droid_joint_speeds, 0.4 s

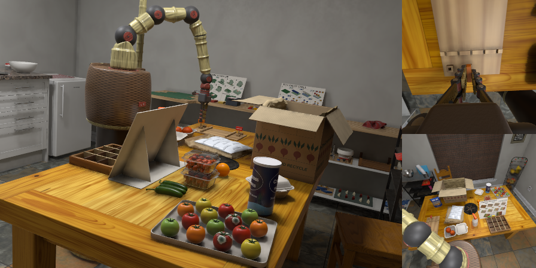R joints -58 49 22 92 1 17 48, 327 474 854, -1 0 -100, 14 -99 0, 11. Torso joints 409. Base. Camera 1622 -1582 1302, -52 83 -22, 83 55 11

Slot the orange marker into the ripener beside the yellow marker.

[0.00, -0.16, -0.02, 0.10, 0.00, 0.08, 0.01, 1.00, 0.000, 0.000, 0.000, 0.000]
